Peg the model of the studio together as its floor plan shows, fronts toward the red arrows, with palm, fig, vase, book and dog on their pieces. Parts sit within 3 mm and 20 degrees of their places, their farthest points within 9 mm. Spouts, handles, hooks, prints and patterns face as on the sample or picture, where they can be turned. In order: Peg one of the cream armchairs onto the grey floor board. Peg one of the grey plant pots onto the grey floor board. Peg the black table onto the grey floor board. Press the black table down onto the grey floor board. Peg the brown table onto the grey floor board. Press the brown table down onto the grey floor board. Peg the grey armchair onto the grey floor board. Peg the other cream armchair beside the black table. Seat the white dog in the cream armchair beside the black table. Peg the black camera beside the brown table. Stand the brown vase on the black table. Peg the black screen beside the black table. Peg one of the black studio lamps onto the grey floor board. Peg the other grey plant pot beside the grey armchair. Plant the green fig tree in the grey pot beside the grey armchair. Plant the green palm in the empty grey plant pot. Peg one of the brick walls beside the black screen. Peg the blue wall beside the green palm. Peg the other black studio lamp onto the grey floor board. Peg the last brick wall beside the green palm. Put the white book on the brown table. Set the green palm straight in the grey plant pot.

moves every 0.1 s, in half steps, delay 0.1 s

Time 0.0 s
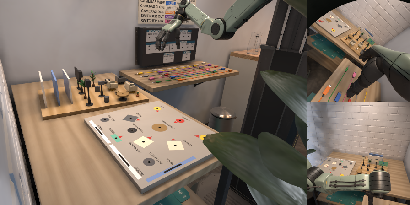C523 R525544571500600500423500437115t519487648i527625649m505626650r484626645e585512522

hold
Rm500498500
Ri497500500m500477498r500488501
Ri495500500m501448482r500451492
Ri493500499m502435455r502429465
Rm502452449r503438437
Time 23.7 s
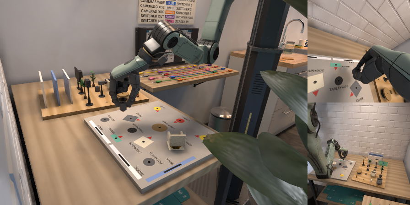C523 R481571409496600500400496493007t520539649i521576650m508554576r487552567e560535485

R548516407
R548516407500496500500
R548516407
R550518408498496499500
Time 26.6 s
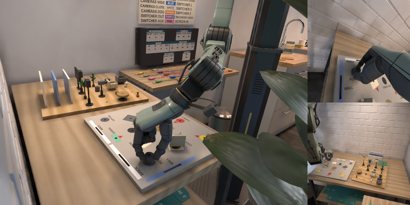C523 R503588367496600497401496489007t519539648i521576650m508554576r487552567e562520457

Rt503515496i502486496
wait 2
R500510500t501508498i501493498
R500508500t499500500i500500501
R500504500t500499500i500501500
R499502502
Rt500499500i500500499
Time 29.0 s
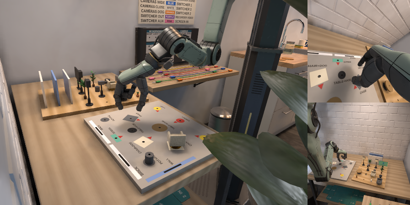C523 R481573421496600498400496500027t519524649i519588650m508552589r487548579e564538495

R459488597502506501500
R459488597502508501500
R461486598502510501500
R462488596502508501500
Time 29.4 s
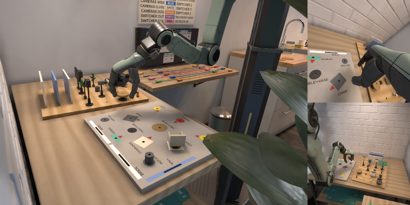C523 R472571443496600499400497505027t519524649i519588650m508552589r487548579e565540503

R460488595502508501500
R461488598501508498500
R461486598503508499500
R459486597502508501500
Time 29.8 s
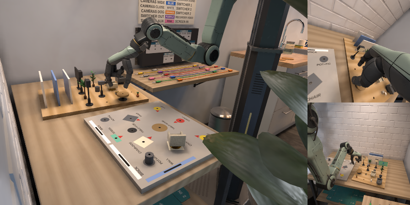C523 R463568464497600499401497511027t519524649i519588650m508552589r487548579e565541508

R459488597502508501500
R461488598502508501500
R461486598502508501500
R460486595502506501500
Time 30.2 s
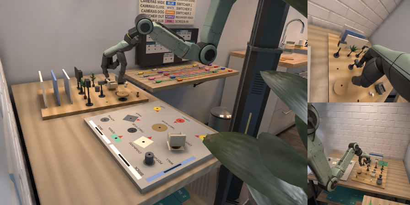C523 R455565486497600499401497516027t519524649i519588650m508552589r487548579e562541512

R460486595502506501500
R461488598502506501500
R461490598502506501500
R463504590503506499500
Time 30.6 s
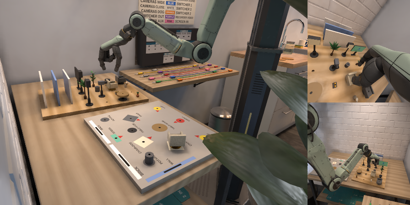C523 R445562507497600500402497521027t519524649i519588650m508552589r487548579e556539516

R468522579503506499500
R476548558
R487566537500502500500
R495560516
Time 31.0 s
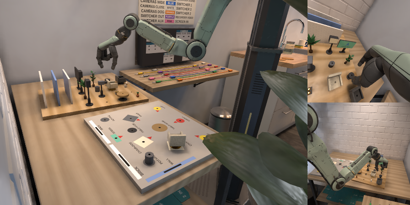C523 R439569523498600501403498524027t519524649i519588650m508552589r487548579e553539519

R499544502501502503500
R501526498
R501512498
hold
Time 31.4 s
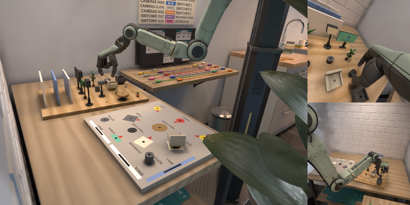C523 R439578524497600501403497525027t519524649i519588650m508552589r487548579e555539519

hold
hold
R500516500t500501500i500498500
R498530499t501505499i501494499m500500499
